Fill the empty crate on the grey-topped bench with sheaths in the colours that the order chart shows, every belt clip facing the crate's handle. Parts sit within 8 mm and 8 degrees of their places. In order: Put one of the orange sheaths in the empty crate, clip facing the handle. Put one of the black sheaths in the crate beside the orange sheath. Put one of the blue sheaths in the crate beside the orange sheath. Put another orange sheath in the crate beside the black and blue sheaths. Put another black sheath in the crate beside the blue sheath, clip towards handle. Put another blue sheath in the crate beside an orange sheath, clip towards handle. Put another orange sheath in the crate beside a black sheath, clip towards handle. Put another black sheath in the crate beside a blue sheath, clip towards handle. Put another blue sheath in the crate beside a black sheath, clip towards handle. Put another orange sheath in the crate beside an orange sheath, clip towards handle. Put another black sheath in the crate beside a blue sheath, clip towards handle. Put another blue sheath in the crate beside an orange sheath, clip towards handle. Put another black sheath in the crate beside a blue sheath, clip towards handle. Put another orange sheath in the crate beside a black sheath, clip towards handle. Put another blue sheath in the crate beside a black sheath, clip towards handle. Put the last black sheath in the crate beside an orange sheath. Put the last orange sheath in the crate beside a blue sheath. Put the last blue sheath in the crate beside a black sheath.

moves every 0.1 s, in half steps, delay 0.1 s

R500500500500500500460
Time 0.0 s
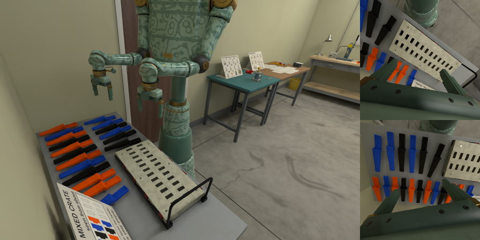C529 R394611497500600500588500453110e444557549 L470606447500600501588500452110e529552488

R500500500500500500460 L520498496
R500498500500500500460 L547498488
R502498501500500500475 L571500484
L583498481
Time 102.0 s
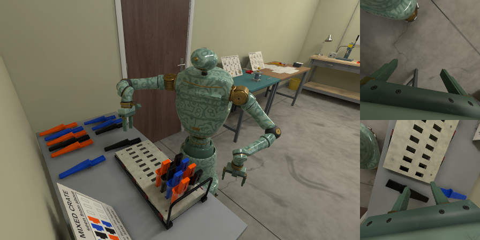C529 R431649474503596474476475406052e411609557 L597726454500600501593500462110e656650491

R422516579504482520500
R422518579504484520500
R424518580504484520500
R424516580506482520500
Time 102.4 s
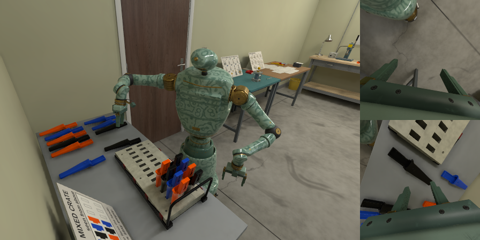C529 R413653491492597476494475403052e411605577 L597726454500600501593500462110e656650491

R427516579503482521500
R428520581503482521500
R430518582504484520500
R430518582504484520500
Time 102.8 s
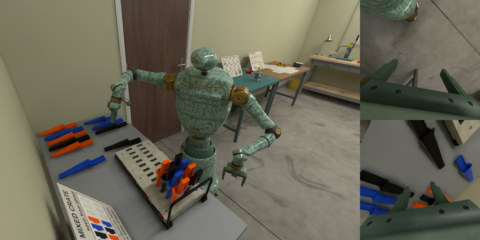C529 R396657509480595476511478403052e416599594 L597726454500600501593500462110e656650491

R431520583503482521500e534476555
R434520587503482521500e536480551
R436520587503484521500e536480547
R441522587502484521500e534482542
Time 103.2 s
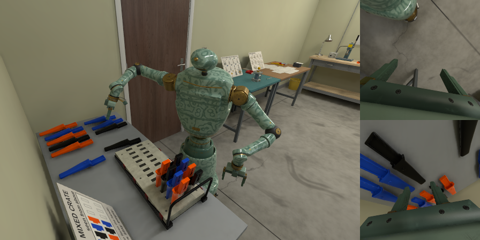C529 R381661527469592475527484405052e424593606 L597726454500600501593500462110e656651491

R446524590502484519500e535484540
R451524594504484520500e533488535
R464524593504482520500e536492536
R479524594504484520500
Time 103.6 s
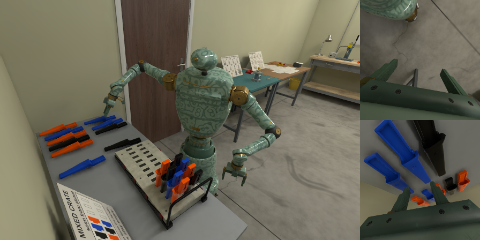C529 R368667547458587473541491409052e431589615 L597726454500600501593500462110e656651491

R499524585502486519500
R518520567500490513500
R522514543501494507500
R511506518e516506514
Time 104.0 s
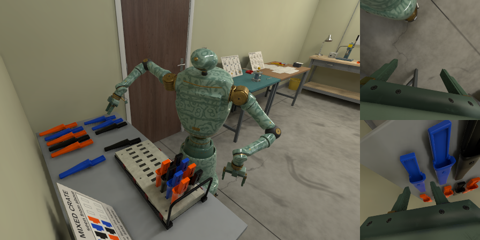C529 R367672566451581469552499415052e440588622 L597726454500600501593500462110e656651491

Re505506504
hold
hold
hold
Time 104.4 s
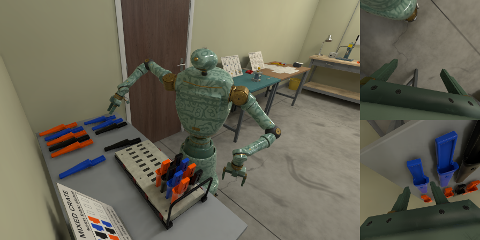C529 R369673568450581469553500415052e442588624 L597726454500600501593500462110e656651491

R499532502499500502500
R498562504
R499558502
R502538501500502500492
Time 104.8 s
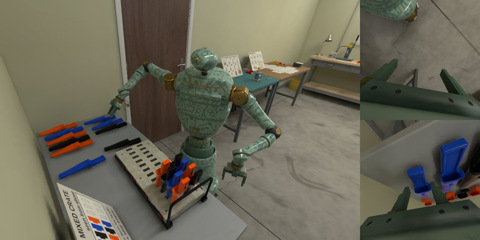C529 R368682568450581469553500415052e440592623 L597726454500600501593500462110e656651491

R502520501
R500508500
R499502502
hold
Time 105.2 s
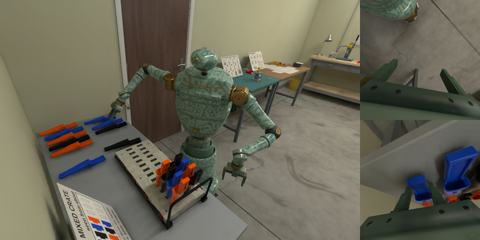C529 R368686568449581469552500415044e439597623 L597726454500600501593500462110e656651491

hold
R502500501500500500460
R502500501500500500460
R500498500500500500461
hold
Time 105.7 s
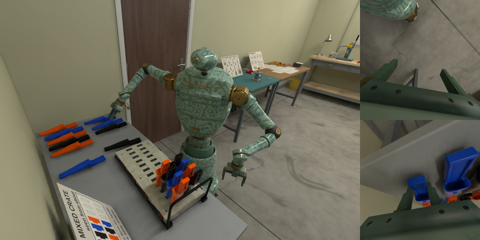C529 R369686568449581469552500415035e439597623 L597726454500600501593500462110e656651491

R500494500
R501472498499502497500e505484502
R499448493498506495500
R496432474497510488500
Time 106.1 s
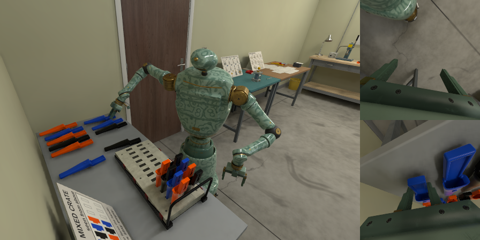C529 R368683568450581469552500414035e439595623 L597726454500600501593500462110e656651491

R496428452498516481500
R501434430497518479500e473482472
R506442419497518479500e470498473
R515448414496516480500
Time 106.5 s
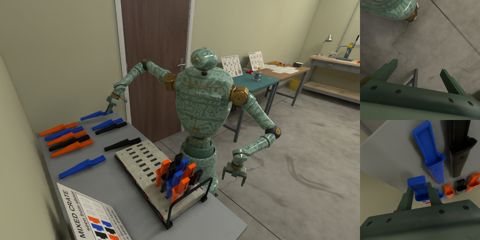C529 R368668558457586473541492409035e436587619 L597726454500600501593500462110e656651491

R525454410496516480500
R537462409497516483500
R545468411497514483500
R549472412497514483500
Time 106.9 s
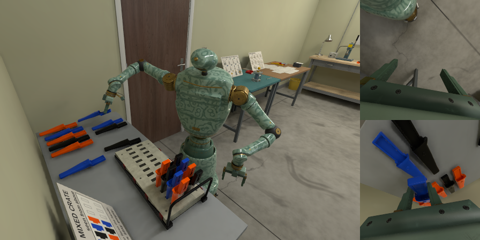C529 R374658539467591476527485405035e429588611 L597726454500600501593500462110e656651491

R553474412497514483500e463528455
R557474414497514483500e463534450
R560474417497514483500e465536447
R563474419497516483500
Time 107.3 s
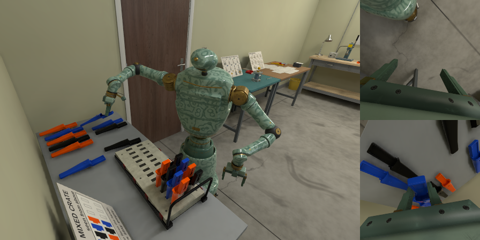C529 R386652519477595477514480403035e420593601 L597726454500600501593500462110e656651491

R565474420497516483500
R569474421495514482500
R570476424495514482500
R572476425497514483500
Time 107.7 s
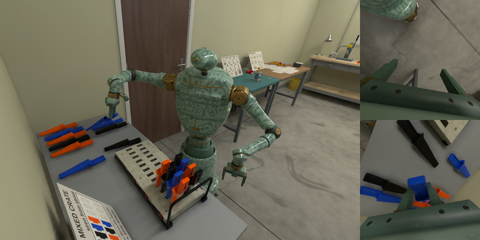C529 R400646501487596477499476403035e414601586 L597726454500600501593500462110e656651491

R573476426497514483500
R574474428497514483500
R576474429497516483500
R578478430496516480500
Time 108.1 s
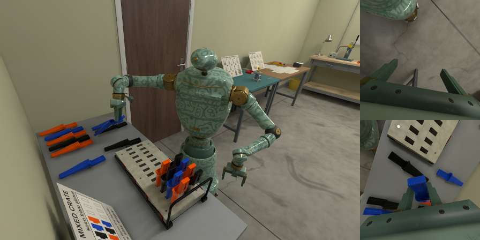C529 R417641485497597476484476404035e410608567 L597726454500600501593500462110e656651491

R580478431495514482500
R580478431495514482500
R582478432497514483500
R581478434497516483500
